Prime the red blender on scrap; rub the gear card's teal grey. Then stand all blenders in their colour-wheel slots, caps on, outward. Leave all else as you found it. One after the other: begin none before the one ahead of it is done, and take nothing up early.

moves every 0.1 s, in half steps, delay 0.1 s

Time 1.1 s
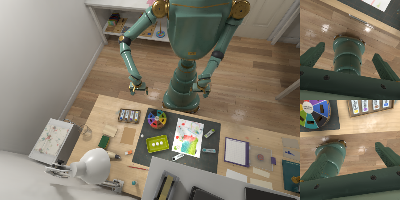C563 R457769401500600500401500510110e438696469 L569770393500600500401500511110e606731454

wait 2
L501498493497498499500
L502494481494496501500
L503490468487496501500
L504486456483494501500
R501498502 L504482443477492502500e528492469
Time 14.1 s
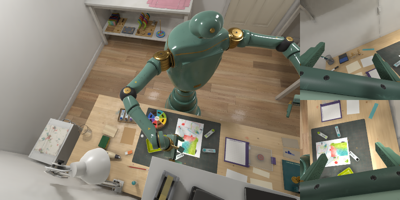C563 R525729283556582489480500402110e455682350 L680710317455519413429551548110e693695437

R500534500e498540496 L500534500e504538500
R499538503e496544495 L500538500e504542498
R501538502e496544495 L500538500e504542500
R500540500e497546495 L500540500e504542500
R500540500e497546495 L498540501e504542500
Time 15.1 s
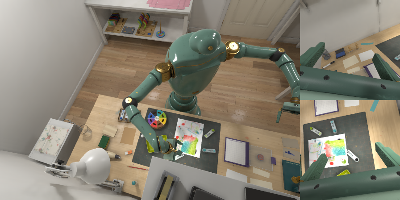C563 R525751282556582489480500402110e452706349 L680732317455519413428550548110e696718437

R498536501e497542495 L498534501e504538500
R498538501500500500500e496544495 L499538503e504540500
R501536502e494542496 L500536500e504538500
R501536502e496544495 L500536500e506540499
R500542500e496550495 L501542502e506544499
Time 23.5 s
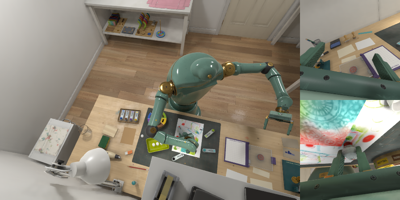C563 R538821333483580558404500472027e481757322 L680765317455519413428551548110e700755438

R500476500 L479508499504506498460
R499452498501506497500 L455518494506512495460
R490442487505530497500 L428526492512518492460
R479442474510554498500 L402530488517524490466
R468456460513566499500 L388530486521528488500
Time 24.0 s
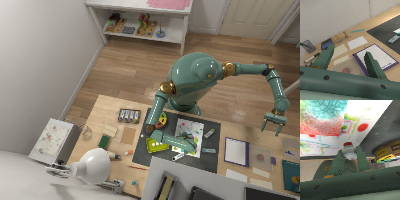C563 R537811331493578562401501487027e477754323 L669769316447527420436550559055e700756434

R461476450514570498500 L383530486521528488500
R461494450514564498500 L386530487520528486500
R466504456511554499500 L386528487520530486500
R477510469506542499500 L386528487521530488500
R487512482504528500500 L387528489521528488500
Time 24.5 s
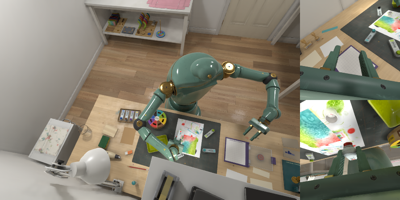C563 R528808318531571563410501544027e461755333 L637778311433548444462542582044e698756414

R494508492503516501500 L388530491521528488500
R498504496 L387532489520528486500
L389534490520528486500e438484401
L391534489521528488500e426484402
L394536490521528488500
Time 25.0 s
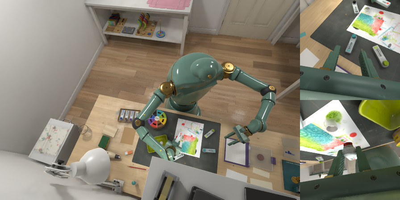C563 R527809316538570561415500553027e458757335 L606787308428565474490527596044e685753387

L395542492518530487500
L399548492518528487500
L407552490519526489500
L424552493515522491500
L444550497512518492500
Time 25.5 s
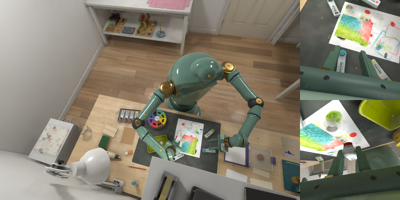C563 R527809316537570561415500552027e458757335 L579800305433574507519508598044e658753364

L464542499510514493500
L478532499506510495500
L489516501
L498506501499502498500
hold
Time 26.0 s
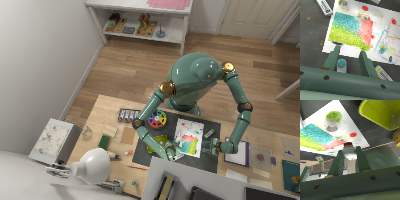C563 R527809316538570561415500552027e458757335 L572809305438576518528500596044e640757358

hold
hold
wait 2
R499496503 L501496502
hold
hold
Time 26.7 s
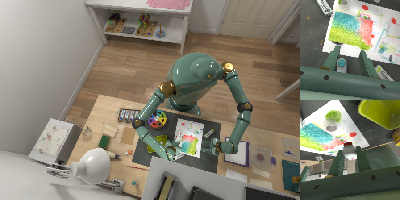C563 R527809316538570561415500552027e458757335 L572809305438576518529500596044e640757358

hold
R520508506
R536520512502500499500
R532532512
R519536507502500499500
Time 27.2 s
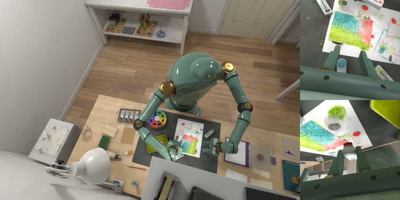C563 R532812318537569562415499552027e460758334 L572809305438576518529500596044e640757358

R509532505
R501524502
R498518501
R500518500
R501518502e506500495
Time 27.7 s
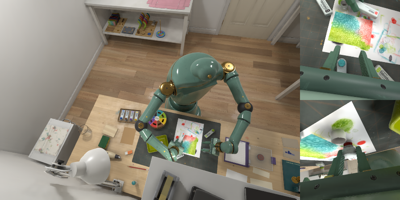C563 R533820318538568562415499552027e462762333 L572809305438576518529500596044e640757358

R501516502
R498512501
R498510501
hold
R498510501499500503500
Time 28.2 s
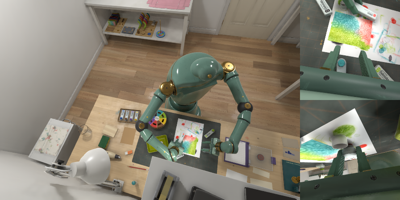C563 R534822318538568563415500552027e463762332 L572809305438576518529501596044e640757358

hold
R498506501 L496500500
R500490500 L478506506
R504468498 L461514511
R518452496 L453530513
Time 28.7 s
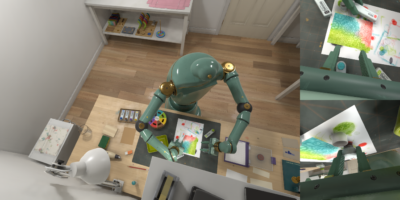C563 R534820318537569562415499552027e463762332 L569810305438576518529500596044e639757358

R532450492 L458546513502498499500
R533486491 L473546508
R525524493 L488538503
R514536496 L498528501
R504530500 L501522502
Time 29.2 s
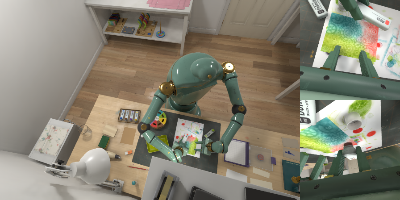C563 R541817316537569563415499552027e467761329 L561821307438576519528499596044e633763357

R501520502 L501518502
R499514494 L499518503
R491508462
R485504434
R491504438
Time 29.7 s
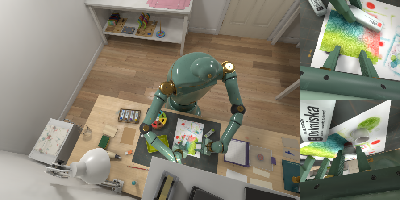C563 R540821311538568563415499552027e470763328 L561823307437576518528500596044e632765358

R504502456
R523502463
R533502467 L499518503
R504502494
R465502520
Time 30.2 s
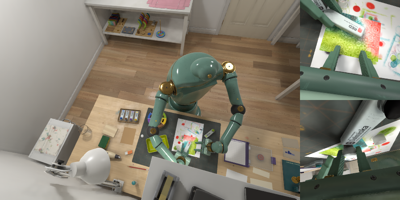C563 R544821300537568563414499552027e482763322 L561823307437576518528500596044e632765358

R467502520
R490504507
R502504519
R504502542
R503502554
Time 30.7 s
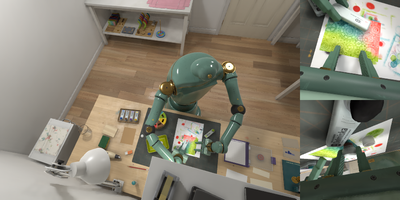C563 R539821306537569562415499552027e475763325 L561823307437576518528500596044e632765358

R505502544
R512502501
R519504456
R523504432
R521502437
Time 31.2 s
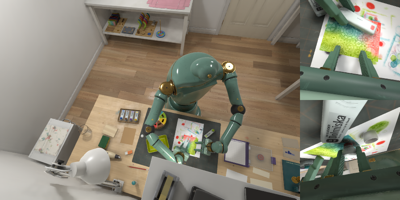C563 R543821306537568563415499552027e474764326 L561823307437576518528500596044e632765358

R509502482
R496504535
R488504561
R490502564
R491502566
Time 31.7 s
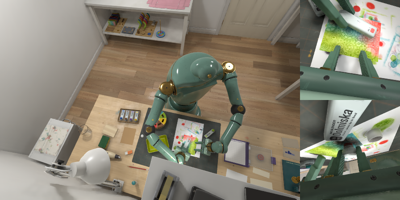C563 R543821310537569562415499552027e475764325 L561823307437576518528500596044e632765358

R491502557e461496520
R502502508
R513504457
R522504433
R522504428
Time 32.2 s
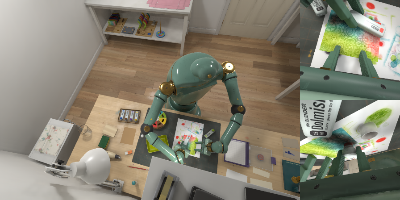C563 R544821312537568563415499552027e472764327 L561823307437576518528500596044e632765358

R519502427
R517502437
R508504490
R496504548
R487502577
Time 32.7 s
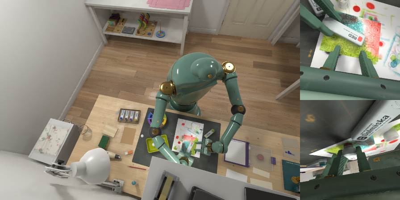C563 R548821301537569562415499552027e485764321 L561823307437576518528500596044e632765358

R487502581
R489504580
R490504569
R503502512
R517504450
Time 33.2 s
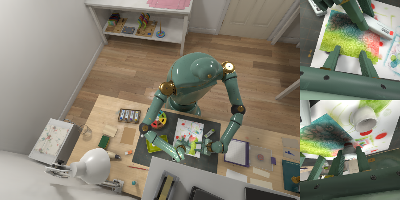C563 R545821320538569562415499552027e469765329 L561823307437576518528500596044e632765358

R526504419
R525504425
R512504483
R499504549
R491502581e442500527
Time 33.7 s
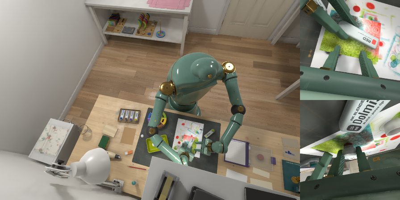C563 R550821309537569562415499552027e480765323 L561823307437576518528500596044e632765358

R492502577e450500525
R501504526e489500505
R512504470
R520504442
R518504448
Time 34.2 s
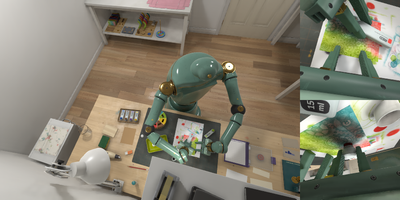C563 R551821316537568563415499552027e474765326 L561823307437576518528500596044e632765358

R512504497
R508500545
R496478544
R479458516500500500500
R446452498
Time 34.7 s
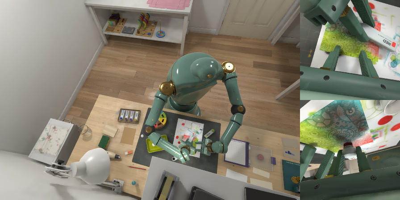C563 R552818318537569562415499552027e475765325 L561823307437576518528500596044e632765358

R416460495499500498500
R407472495
R415482493
R436490495
R454496497
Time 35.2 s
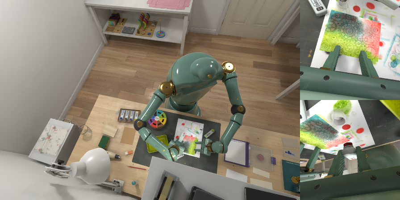C563 R532809316538569561415501553027e461758333 L561823307437576518528500596044e632765358

R475500498
R490500498
hold
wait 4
R501502497
hold
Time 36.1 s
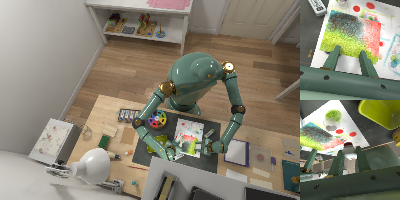C563 R527809316538569561415500552027e458757335 L561823307437576518528500596044e632765358

R499502498
hold
hold
R512502483
R527504468502500499500
R539512455504500498500
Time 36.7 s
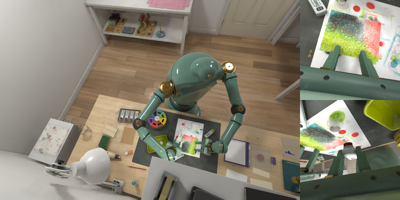C563 R529809314538569562415500552027e459757334 L561823307437576518528500596044e632765358

R544522448
R537534456502500499500
R526540470
R512536483502500499500
R505530491
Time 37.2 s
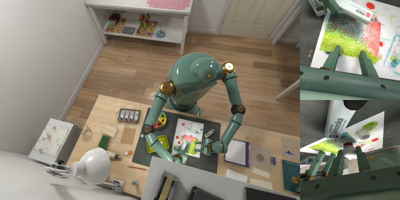C563 R538817304538567564414500552027e474761325 L561823307437576518528500596044e632765358

R503522497
R500516500
R500508500
R503506497
R519504489
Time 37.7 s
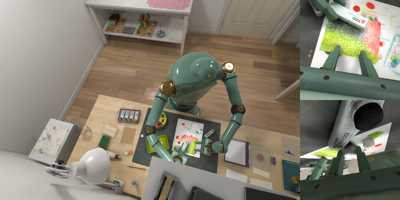C563 R539821303539567564414500552027e477764325 L561823307437576518528500596044e632765358

R536504479
R545504474
R544504480
R518504511
R492506544
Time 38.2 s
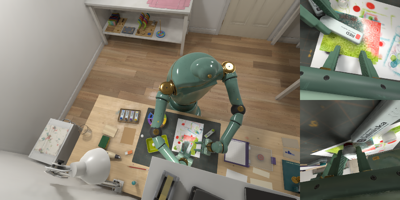C563 R548821299538567564414499552027e487765321 L561823307437576518528500596044e632765358

R477504559
R479504558e442496522
R502504537
R521504517
R511504539
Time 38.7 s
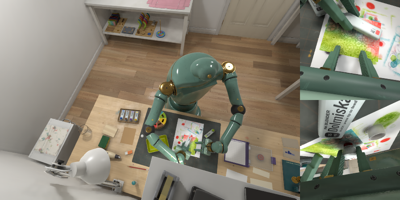C563 R546821311539567564415500552027e475764325 L561823307437576518528500596044e632766358

R498504563
R521504532
R554500484
R539480475501500502500
R495460489
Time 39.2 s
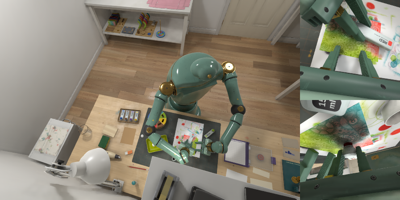C563 R554820316538567564414499551027e476766325 L561823307437576518528500596044e632765358

R445452499497500499500
R415460502498500501500
R407474504498500501500
R413484503498500501500
R432490501
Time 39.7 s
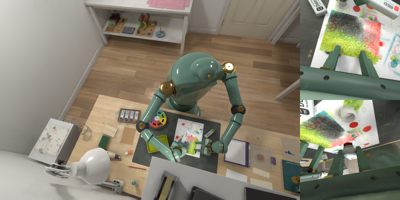C563 R536810316539569562415501553027e465759330 L561823307437576518528500596044e632765358

R454496501
R476500500501498502500
R491500500
R497500499
hold
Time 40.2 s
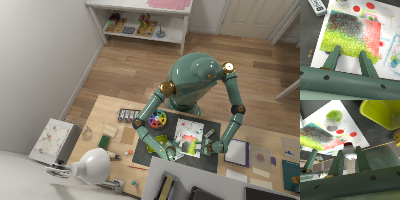C563 R527809316537569562415500552027e458757335 L561823307437576518528500596044e632765358

hold
hold
R515502489500514500500
R530506475502528499500
R543516465504540498500
R548526460501548497500
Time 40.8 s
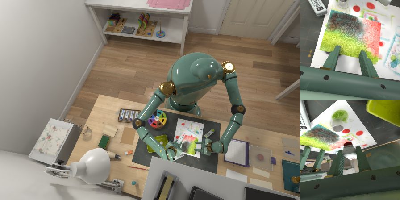C563 R531810313546569557422500563027e458758335 L561823307437576518528500596044e632765358

R539534466501546497500
R525536477501540497500
R514532487502532499500
R506526493500522500500
R502520495499512498500
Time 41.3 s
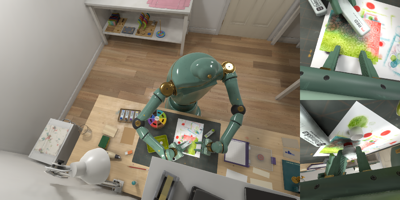C563 R539818306564567538449499586027e457764337 L561823307437576518528500596044e632765358

R498516496
R496510491500500500500
R494506483
R493504481e509496491
R494504483e509494491
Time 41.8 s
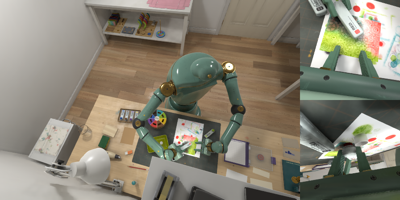C563 R539821304565567536452500588027e457765338 L561823307437576518528500596044e632765358

R496504486
R498506490
R498506492
R497504495
R498504496
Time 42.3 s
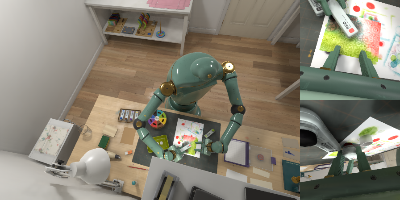C563 R538821301565567536452500588027e458764336 L561823307437576518528500596044e632765358

R499502498
R498484501501494502500
R494466507499484503500
R481456526498466501500
R466458546498450501500
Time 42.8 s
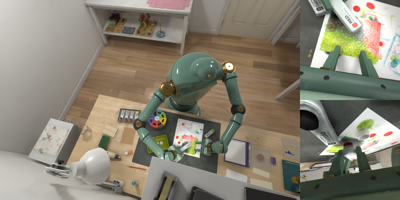C563 R537816303561568541445500583027e459763335 L561823307437576518528500596044e632765358

R461468553498448501500
R464480550499456503500
R471490538501466502500
R479496525501476502500
R489498514501486502500
